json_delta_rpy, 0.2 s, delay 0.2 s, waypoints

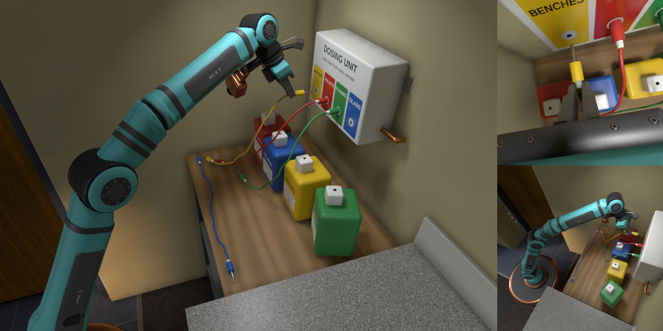R 956 151 1167, 45 -13 -88, -27 -96 0, 9. Camera 340 -596 1630, 41 67 -61, 84 -53 -2

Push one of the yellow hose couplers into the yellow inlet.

{"arm": {"position": {"x": 20.1, "y": -5.6, "z": 0.0}, "rotation": {"roll": 0.4, "pitch": 0.9, "yaw": 0.4}, "grip": 0.00}}
